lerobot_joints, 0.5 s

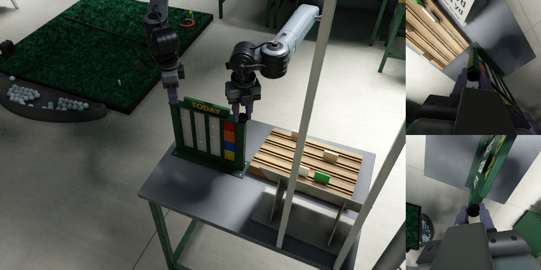R joints -13 7 -25 104 -22 -88 -74, 295 -92 264, 0 0 -100, 85 53 0, 28. L joints -12 4 -7 102 -71 -88 114, 294 151 266, 0 0 -100, 58 -81 0, 29. Torso joints 786. Base. Camera 1054 428 1022, -61 -34 -72, -43 90 -6
{"right_j1.pos": -13.4, "right_j2.pos": 7.1, "right_j3.pos": -25.3, "right_j4.pos": 103.6, "right_j5.pos": -21.9, "right_j6.pos": -88.2, "right_j7.pos": -73.7, "right_grip.pos": 30, "left_j1.pos": -12.4, "left_j2.pos": 3.5, "left_j3.pos": -6.9, "left_j4.pos": 102.0, "left_j5.pos": -70.6, "left_j6.pos": -87.8, "left_j7.pos": 113.8, "left_grip.pos": 31, "t1.pos": 786.2, "forward.pos": 0.0, "left.pos": 0.0, "turn_left.pos": 0.0}

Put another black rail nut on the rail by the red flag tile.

{"right_j1.pos": -13.6, "right_j2.pos": 7.9, "right_j3.pos": -31.1, "right_j4.pos": 104.3, "right_j5.pos": 5.3, "right_j6.pos": -88.8, "right_j7.pos": -36.7, "right_grip.pos": 0, "left_j1.pos": -12.8, "left_j2.pos": 2.7, "left_j3.pos": -6.1, "left_j4.pos": 102.5, "left_j5.pos": -70.0, "left_j6.pos": -88.5, "left_j7.pos": 54.2, "left_grip.pos": 0, "t1.pos": 787.3, "forward.pos": -0.2, "left.pos": 0.0, "turn_left.pos": 0.0}
